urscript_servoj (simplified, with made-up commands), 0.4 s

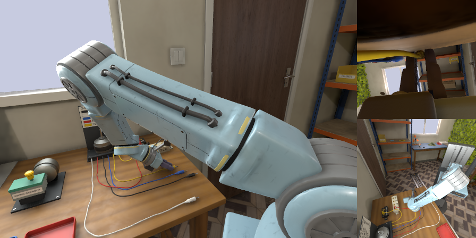R joints 4 66 -31 98 -35 56 -60, 418 -314 14, -61 -47 -64, 61 -79 0, 11. Torso joints 530. Base. Camera 166 226 431, 34 -87 -35, -93 -36 -3
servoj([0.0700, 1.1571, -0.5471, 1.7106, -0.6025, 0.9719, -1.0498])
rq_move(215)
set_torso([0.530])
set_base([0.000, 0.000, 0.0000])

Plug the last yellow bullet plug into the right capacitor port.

servoj([0.0813, 1.1019, -0.5457, 1.7232, -0.6050, 0.9875, -1.0807])
rq_move(237)
set_base([0.000, 0.000, -0.0001])
